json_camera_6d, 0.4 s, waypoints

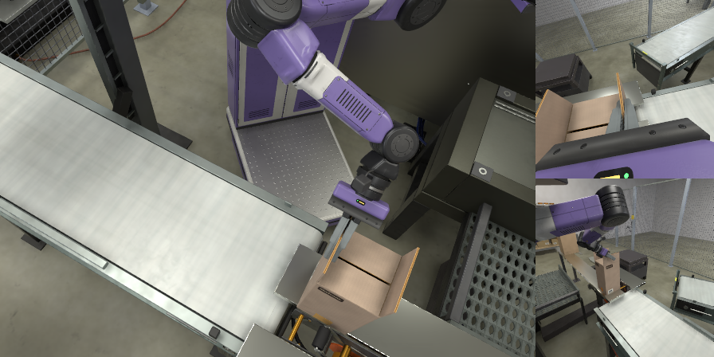R 134 156 838, -41 88 24, -88 -46 16, 3. Camera 1158, 8 -46 -88
{"arm": {"position": [0.134, 0.156, 0.838], "rotation": [-0.250, 0.149, -0.957, -0.876, -0.455, 0.158], "gripper": 0.003}}

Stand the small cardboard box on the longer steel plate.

{"arm": {"position": [0.135, 0.157, 0.838], "rotation": [-0.261, 0.145, -0.954, -0.869, -0.465, 0.167], "gripper": 0.000}}
